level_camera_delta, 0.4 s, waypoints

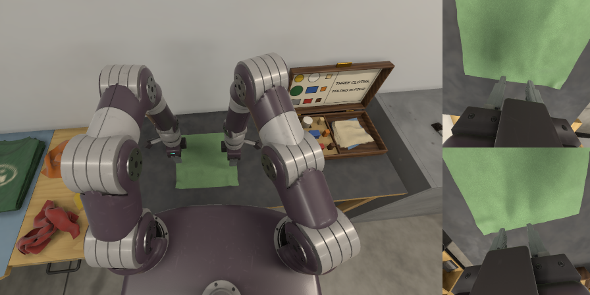R 47 778 394, 1 100 1, -2 -1 100, 44. L -179 783 409, 0 100 1, 8 1 -100, 44. Base. Head 0 60. Camera 835, 0 87 50, 100 0 0

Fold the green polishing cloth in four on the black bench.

R493534528499495501500 L500529501499500500500 B500500500
